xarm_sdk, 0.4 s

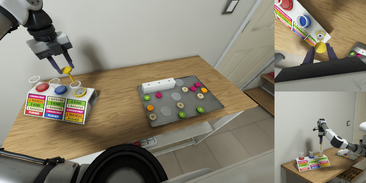R 674 168 237, 1 0 -100, 54 -84 0, 38. Base. Head -15 49. Camera 245 -20 507, 63 -17 -75, -26 -97 0
arm.set_servo_cartesian([673.7, 168.0, 237.1, 179.8, -0.4, 32.8])
arm.set_gripper_position(297)
base.move(0.0, 0.0, 0.0)
head.move(-15.2, 48.9)

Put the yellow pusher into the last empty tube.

arm.set_servo_cartesian([674.4, 168.9, 197.8, 179.7, -0.4, 32.9])
arm.set_gripper_position(271)
